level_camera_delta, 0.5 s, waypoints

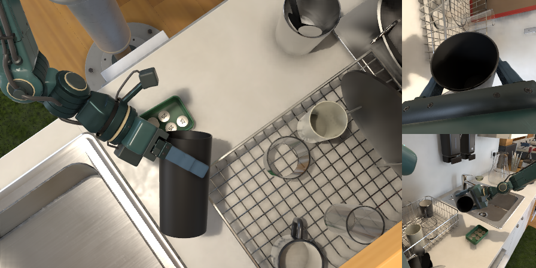R -24 736 37, 78 46 -42, 38 -88 -27, 84. Camera 1826, 0 99 11, 100 0 0

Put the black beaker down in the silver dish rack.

R553443476565520482490
